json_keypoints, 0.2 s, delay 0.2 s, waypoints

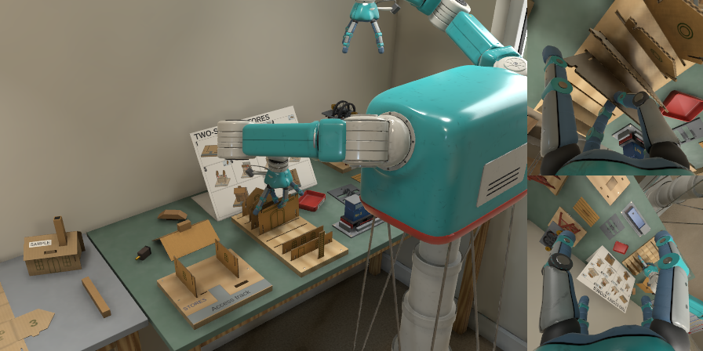R 446 -150 538, 0 0 -100, 0 100 0, 126, tips 0 -73 123, 72 0 123, 0 72 123, -72 0 123. L 457 171 101, 1 0 -100, 100 -3 1, 0, tips 0 7 122, 86 0 117, 0 -5 122, -90 0 114. Base. Camera -606 1024 931, 71 -53 -47, -61 -79 -2
{"right": {"points": [446.5, -149.8, 658.4, 446.2, -222.9, 538.4, 446.2, -76.8, 538.4], "thumb": [0.0, -72.6, 123.2], "index": [72.4, 0.0, 123.3], "middle": [0.0, 72.4, 123.3], "ring": [-72.4, 0.0, 123.3]}, "left": {"points": [456.2, 171.2, 220.7, 466.9, 171.2, 100.7, 446.9, 171.8, 100.6], "thumb": [0.0, 6.8, 122.2], "index": [86.4, 0.0, 116.6], "middle": [0.0, -4.9, 122.5], "ring": [-90.1, 0.0, 113.7]}, "base": [0.0, 0.0, 0.000]}

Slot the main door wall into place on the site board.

{"right": {"points": [445.6, -149.9, 658.4, 445.4, -222.9, 538.4, 445.5, -76.8, 538.4]}, "left": {"points": [431.1, 242.0, 265.4, 441.3, 242.6, 145.4, 421.3, 243.4, 145.4], "thumb": [0.0, -0.9, 117.7], "index": [82.6, 0.0, 118.7], "middle": [0.0, 7.6, 114.6], "ring": [-84.7, 0.0, 117.7]}, "base": [0.1, 0.0, -0.001]}
